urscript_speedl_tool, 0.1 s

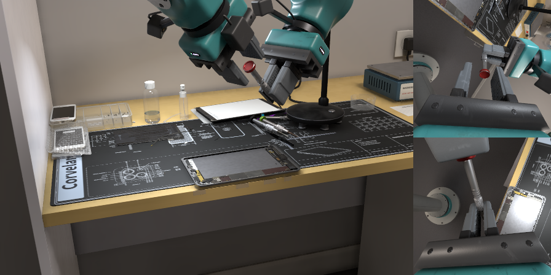R 101 219 747, -48 74 -47, -70 0 71, 10. L 47 159 696, 48 73 48, 52 -68 51, 37. Camera 393, -1 37 93, 100 4 0

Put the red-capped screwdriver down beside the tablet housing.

speedl(in_tool([-0.017, 0.008, 0.011, 0.01, -0.07, 0.07]), a=5) # right
rq_move(255) # right
speedl(in_tool([-0.055, -0.126, -0.079, 0.66, 0.00, 0.12]), a=5) # left
rq_move(150) # left
